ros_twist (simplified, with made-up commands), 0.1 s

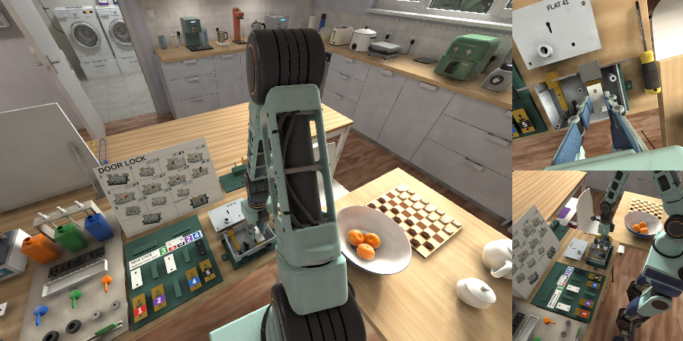R 371 -52 65, -1 0 -100, 12 -99 0, 29. Base. Camera -3 104 771, 67 -27 -69, -37 -93 0

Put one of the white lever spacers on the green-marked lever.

twist: {linear: {x: 0.001, y: 0.000, z: -0.035}, angular: {x: 0.00, y: 0.00, z: 0.00}}
gripper: {position: 0.000}
cmd_vel: {linear: {x: 0.000, y: 0.000}, angular: {z: 0.00}}
